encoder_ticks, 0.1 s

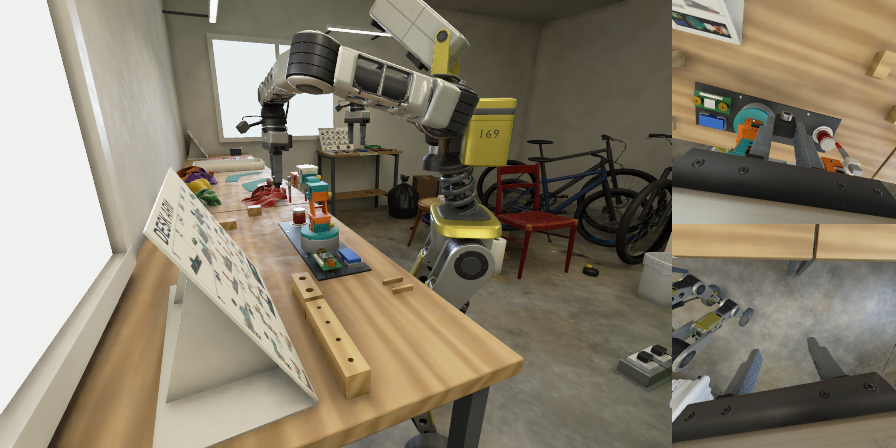R joints 90 86 -68 117 -80 109 -15, 329 -390 267, 0 0 -100, 74 -68 0, 64. L joints 108 32 -107 92 -76 83 92, 477 138 205, 1 0 -100, 58 -81 0, 27. Torso joints 437. Base. Camera 145 938 352, 19 -93 -32, -98 -20 -1
3067,3027,1274,3375,1137,3287,1875,64,3273,2415,835,3092,1187,2991,3094,27,437,0,0,2048

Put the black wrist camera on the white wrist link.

3067,3027,1274,3374,1137,3287,1875,64,3288,2363,889,3065,1210,3042,2867,0,437,0,0,2048
